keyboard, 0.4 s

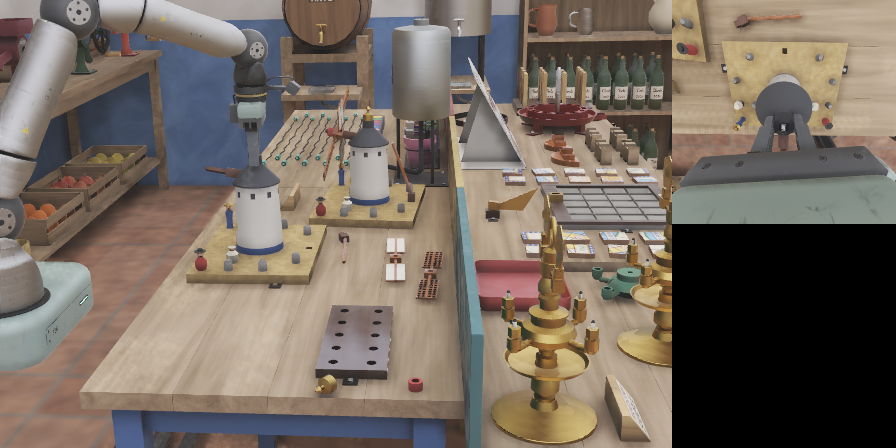R -180 430 1799, 0 100 1, 0 1 -100, 27. Base. Camera 647, -1 31 95, 100 3 0

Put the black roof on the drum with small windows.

> z11
